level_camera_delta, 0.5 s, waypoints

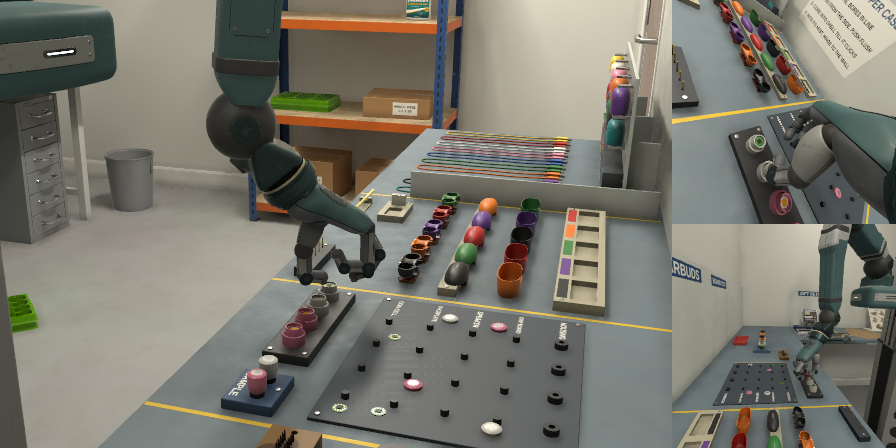R 7 385 908, 0 100 0, 97 0 23, 14, tips 17 26 106, 17 67 107, 7 44 74. Camera 1227, 0 32 95, 100 -1 0

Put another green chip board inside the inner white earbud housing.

R563513435500518496498t500501500i500498501m500500500
